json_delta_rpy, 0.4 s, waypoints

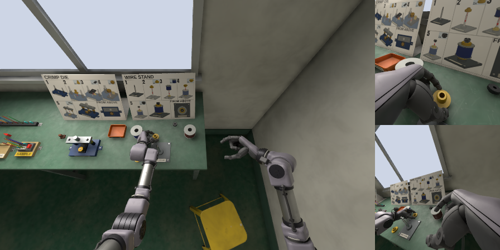R 441 -172 232, -7 82 -57, 100 9 0, 36, tips 15 11 124, 24 82 126, 5 44 74, -11 40 66, -27 38 59. L 597 212 12, 36 -47 -81, -74 -67 6, 27, tips 15 -15 125, 22 -70 126, 5 -44 74, -11 -40 66, -27 -38 60. Base. Head 0 62. Camera 224 0 872, 47 0 -88, 0 -100 0

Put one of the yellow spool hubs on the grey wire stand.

{"right": {"position": {"x": -0.2, "y": -0.1, "z": -0.3}, "thumb": {"thumb_x": -0.1, "thumb_y": -0.2, "thumb_z": 0.0}, "index": {"index_x": 0.1, "index_y": 0.2, "index_z": 0.0}, "middle": {"middle_x": 0.0, "middle_y": 0.0, "middle_z": 0.7}, "ring": {"ring_x": 0.0, "ring_y": 0.1, "ring_z": 0.0}, "little": {"little_x": 0.0, "little_y": 0.0, "little_z": -1.6}}, "left": {"position": {"x": -6.5, "y": -2.1, "z": 38.6}, "rotation": {"roll": 0.0, "pitch": -0.1, "yaw": -0.4}, "grip": 0.12, "thumb": {"thumb_x": 0.3, "thumb_y": -6.1, "thumb_z": -1.2}, "index": {"index_x": -0.5, "index_y": 5.2, "index_z": -1.3}, "middle": {"middle_x": 0.0, "middle_y": -0.1, "middle_z": -5.1}, "ring": {"ring_x": -0.1, "ring_y": 0.0, "ring_z": -5.1}, "little": {"little_x": 0.0, "little_y": 0.0, "little_z": -3.4}}, "base": {"forward": 0.0, "left": 0.3, "turn_left": 0.0}}
